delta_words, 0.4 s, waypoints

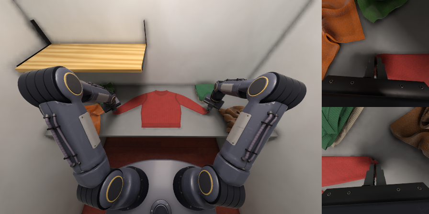R 348 634 463, 0 100 0, 75 0 -66, 4. L -348 632 468, -25 93 29, 76 0 65, 4. Base. Head 0 52. Camera 1468, 0 79 61, 100 0 0

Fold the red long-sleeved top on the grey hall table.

R left 5 up 11 tipnear 1 ccw 3 tipright 1 open 3 L down 1 open 2 B500500500 E501499
